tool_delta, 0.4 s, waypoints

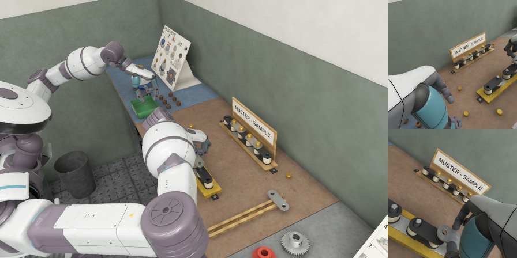R -69 764 876, 2 100 0, 91 -1 40, 15, tips 25 32 134, 26 81 136, 9 55 79. L -278 668 1210, 5 97 -25, -98 0 -17, 20, tips 21 -30 153, 22 -86 155, 8 -55 92. Base. Camera 1693, -6 58 81, 99 10 0

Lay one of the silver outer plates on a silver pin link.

R500500514500499501485t500508496i502490496m500500500 L500500500500500500499t500500500i500501500m500500500 B500500500
